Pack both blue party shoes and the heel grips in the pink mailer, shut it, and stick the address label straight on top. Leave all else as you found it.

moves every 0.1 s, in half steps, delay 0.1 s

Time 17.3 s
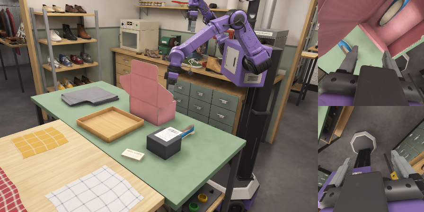C523 R559534664500600499492501600094e604514726 L520608534488599490507511599060e596507549

L560532439507448506500
L560534439507448506504
L558532439505448505500
L558532439505448505504
L558532439505448505500
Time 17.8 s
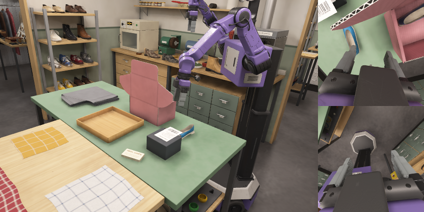C523 R558534664500600499492501600094e604514726 L532614522487599490472506596069e599504547

L558534439505448505505
L558534439504448507500
L555532440504452507500
L540524457503464505500
L523512475
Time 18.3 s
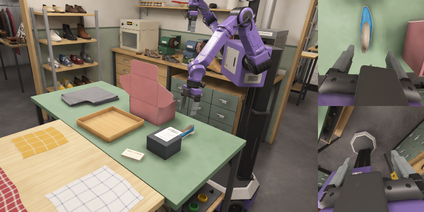C523 R558534664500600499492501600094e604514726 L543620510487599489441501581078e600504543

hold
hold
L502500501
hold
L499506498
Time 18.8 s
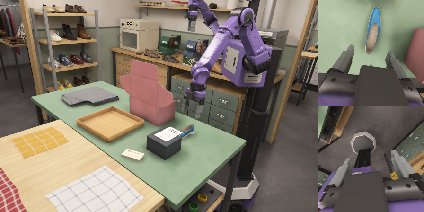C523 R558534665500600499492501600094e604514726 L546622507487598488434500575078e600505542

L488536491
L477570484500498500500
L472596480
L474604483
L483600487
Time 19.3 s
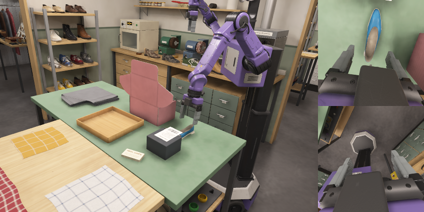C523 R559534665500600499492501600094e604514726 L543632505487599488433500574078e595510539

L491590494
L499566498
L500542500
hold
hold
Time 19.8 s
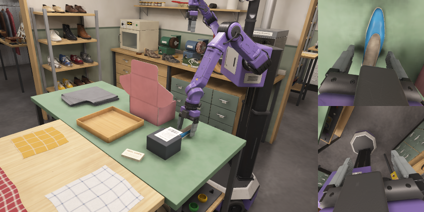C523 R559534664500600499492501600094e604514726 L541646504487598488433500574078e586521535

hold
L500502500500500500460
L500500500500500500460
L500500500500500500460
L500500500500500500460
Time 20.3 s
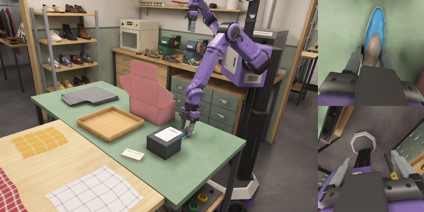C523 R559534664500600499492501600094e604514726 L541647504487598488433500574038e586522534

L500500500500500500490
L500500500500500500490
L503494503500500500490
L515460514
L527422530
L543392547
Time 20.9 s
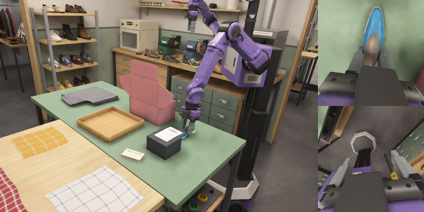C523 R558534664500600500492501600094e604514726 L542644505487598488433500574037e586521535

L553386558
L546414545
L528450528
hold
hold
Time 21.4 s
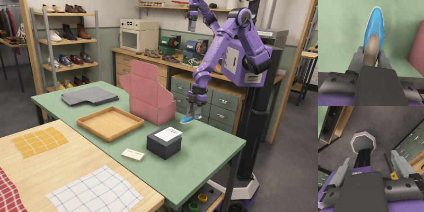C523 R559534665500600499492501600094e604514726 L549627513486598488433500574037e598506544

hold
hold
hold
L502498501
L500498500
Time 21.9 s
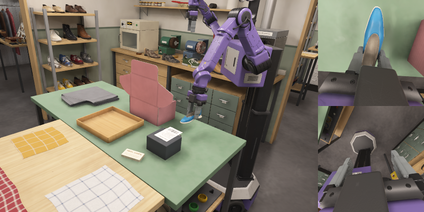C523 R559534664500600499492501600094e604514726 L549627513487598488433500574037e599505544

L500498500
hold
hold
hold
L500478523501514498500
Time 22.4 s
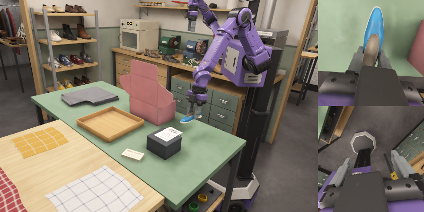C523 R558534664500600499492501600094e604514726 L549627513487598488433500574037e599505545

L498456547502530499500
L497436567503542497500
L498430576503548497500
L496428578503550497500
L496428578505550497500
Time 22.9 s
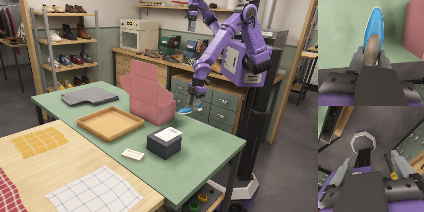C523 R559534664500600499492501600094e604514726 L549618523486599492450500587037e605500547

L493432575505550497500
L489436574505550497500
L479446569503550497500
L466458565503550497500
L450476557503550495500
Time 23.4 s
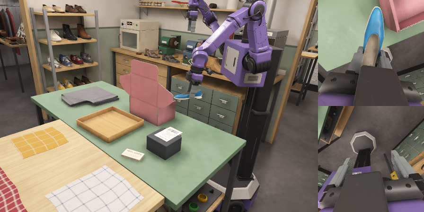C523 R559534664500600499492501600094e604514726 L547606537487599499482499598037e616495548

L433492550505550495500
L420504543505550497500
L411512538505550497500
L407516537504550499500
L407518537502550499500
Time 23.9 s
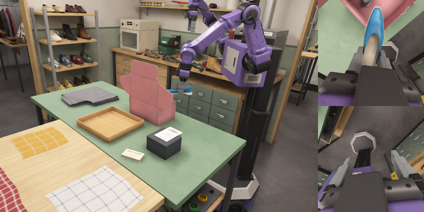C523 R558534664500600499492501600094e604514726 L533605547491599505515496599037e608500544

L407520537502550499500
L406520535502550499500
L406520535504550499500
L406522535504548499500
L410524534504546499500
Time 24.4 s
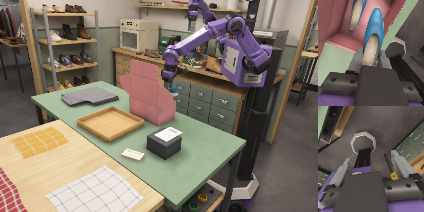C523 R558534664500600499492501600094e604514726 L515609554496599510547494588037e592512541

L417534532504544499500
L439560527502534499500
L464592519
L486618513500510500500
L499628510
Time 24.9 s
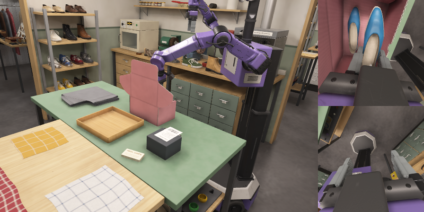C523 R558534664500600499492501600094e604514726 L502619559500599512567491574037e579528543

L504622507
L505606505
L505586503
L503566503
L504540501
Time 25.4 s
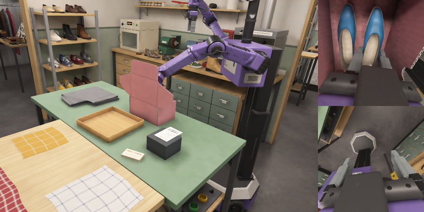C523 R558534664500600499492501600094e604514726 L503640561500599512568491573037e573540544

L502520501
hold
hold
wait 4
L498500499
hold
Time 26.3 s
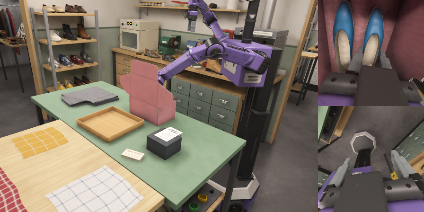C523 R558534664500600499492501600094e604514726 L503644561500599512567491573037e572543545

hold
hold
hold
R490510506499488502500 L500500500500500500513
R481522509498478501500
R471532515498468501500
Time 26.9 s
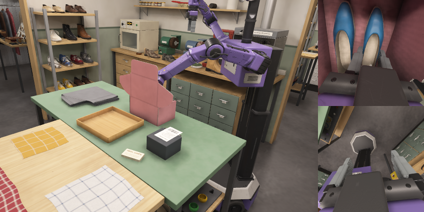C523 R558534664500600499491501600094e604515726 L503644561500599512567491573051e572544545

R467536516497466503497 L500494500
R464536517497464503500 L499456498
R467536516497464503500 L497414495
R467534516497462503500 L496378493
R469536516497462503500e473546516 L498364491
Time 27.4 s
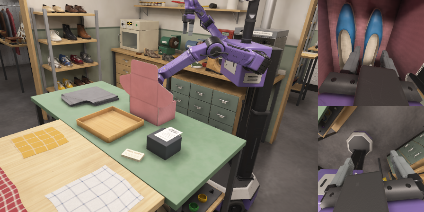C523 R552541667499600497469502595091e599521729 L502640560500599512567491573050e573540544

R467536516497462503500 L506368487500500500500
R467536516495464503497 L517384476500498500500
R465536515497464503500 L541418455501494502500
R467536516497464503500 L566448433501492504500
R469536515497464503500 L588476418501490504500
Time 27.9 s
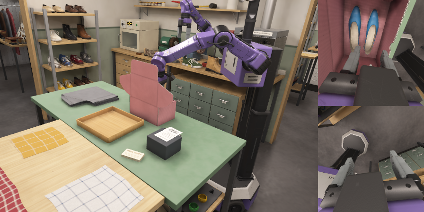C523 R546548671498600494446504584088e594530732 L504616557498599512567492574050e581526541

R469536515497464503500 L599490408501488504500
R467536516497464503500 L604498406501488504500
R467536516497462503497 L604500404500486506500
R467536516497462503500 L604500404500488506500
R467536516497462503500e486540507 L605500402500488506500
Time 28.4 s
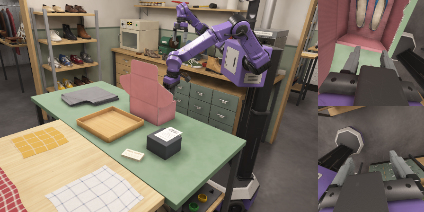C523 R539555674498600492427504568085e592537734 L521613539493599512561494579050e596513529

R467534516497464503500e484540504 L601502401501488504500
R467536516497464503500 L591504398501488504503
R467536516497464503500 L576506394501488504500e575498443
R467536516497464503497 L559508389501488504500e564508445
R467536516497464503500 L537510384499488504500e547520446
